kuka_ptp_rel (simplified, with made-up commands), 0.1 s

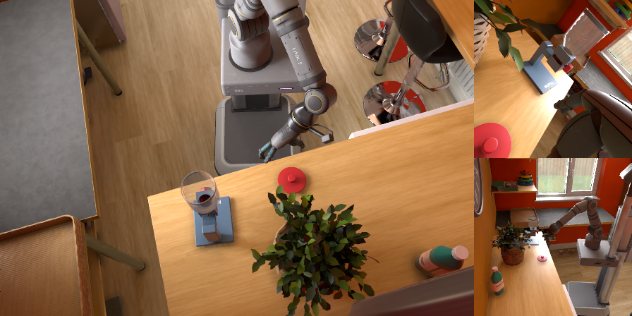R joints -25 17 2 108 -40 64 121, 454 87 146, 4 6 -100, 31 -95 -4, 81, tips 13 -17 100, 18 92 103, 3 95 102. Torso joints 530. Camera 894 36 1124, -40 -7 -91, 0 100 -8

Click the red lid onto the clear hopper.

PTP_REL {A1 -0.56, A2 5.52, A3 -0.39, A4 -5.32, A5 1.22, A6 2.68, A7 2.45}
